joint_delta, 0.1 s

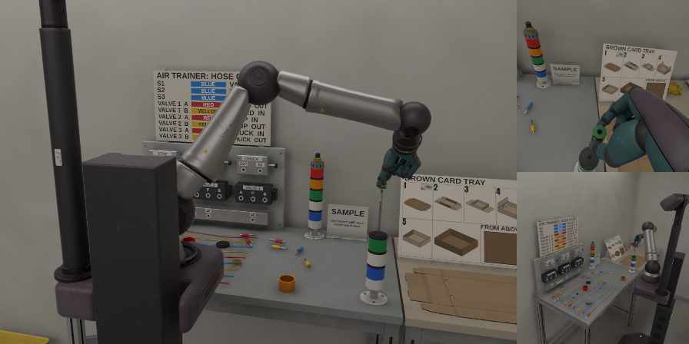R joints 52 38 -34 69 66 79 -59, 374 -475 347, 19 38 -91, 89 -45 0, 10, tips 15 26 125, 16 59 126, 7 44 69, -10 42 61, -21 40 55. Torso joints 762. Base. Camera -801 -381 641, 95 20 -24, 21 -98 1

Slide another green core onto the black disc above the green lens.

R500504503509503491490490t500505499i500494498m500500500r500500500l500500500 B500500500
